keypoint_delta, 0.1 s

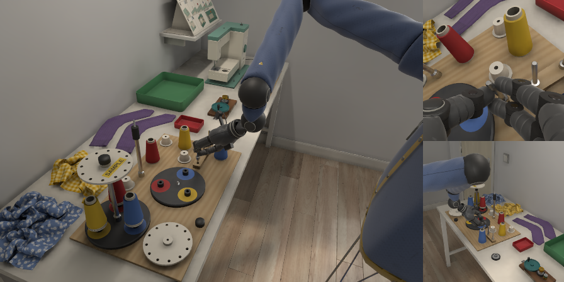R -20 653 856, -63 70 34, 72 36 59, 0, tips 0 -10 175, 15 10 178, -15 4 176. Base. Camera 1503, 2 58 81, 100 -4 0

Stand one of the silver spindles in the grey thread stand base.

R484485487498501495498500496t500506497i500491496m500498499 B500500500
